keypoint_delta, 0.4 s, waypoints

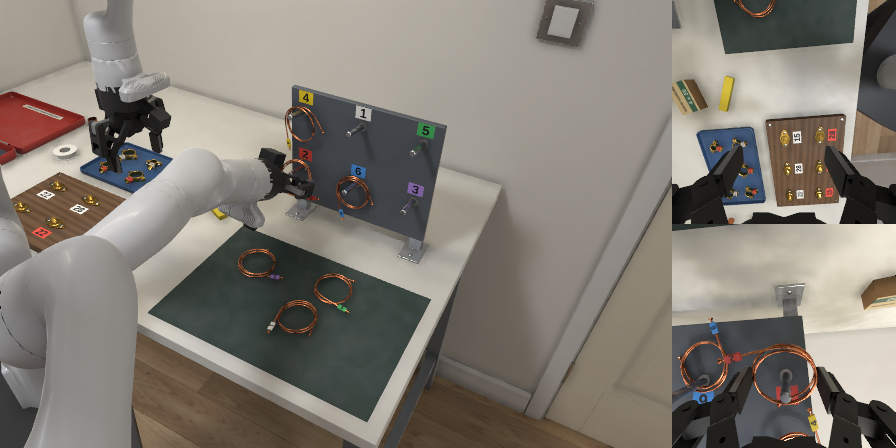R -60 561 845, 41 47 78, -86 -7 50, 69. L -337 500 805, 0 100 0, -53 0 -85, 85. Camera 687, 3 62 78, 100 -5 0

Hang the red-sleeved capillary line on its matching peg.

R503511506513502492485500508
